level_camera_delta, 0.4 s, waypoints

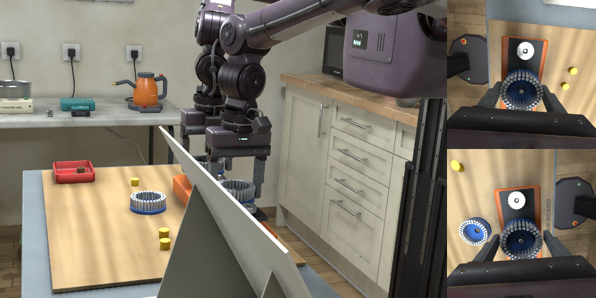R -18 338 1169, 0 100 0, 95 0 31, 85. L 38 337 999, 0 100 0, -95 0 -32, 75. Base. Camera 435, 1 25 97, 100 -5 0

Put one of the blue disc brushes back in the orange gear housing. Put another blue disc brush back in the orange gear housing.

R499500500500500500507 L500502500500500500519 B500500500
